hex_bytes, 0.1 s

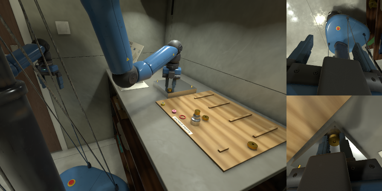R 156 328 725, 0 100 0, -98 0 19, 25. L -527 331 752, 0 100 0, 100 0 -9, 94. Base. Camera 377, 1 46 89, 100 -1 0

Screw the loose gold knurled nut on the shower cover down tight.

7FD7FC80180280096C91C800800800800800800000800800800
